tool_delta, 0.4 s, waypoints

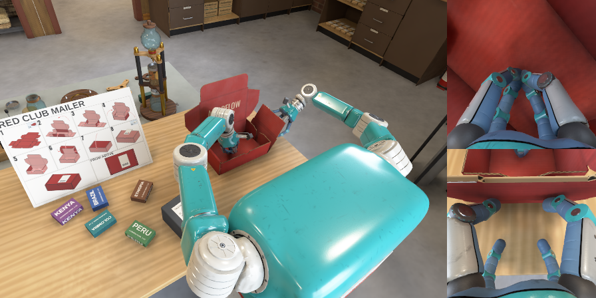R 277 802 935, -69 58 -43, -3 57 82, 69, tips 0 -41 123, 42 0 123, 0 41 124, -41 0 123. L 101 846 824, 26 95 17, 53 1 -85, 0, tips 0 4 123, 6 0 124, 0 -5 123, -6 0 122. Base. Camera 861, 5 71 70, 100 -8 0

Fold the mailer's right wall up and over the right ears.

R531471531503503500504t500497500i502500500m500502500r498500500 L494501514499499500500t500477482i466500470m500532472r529500475
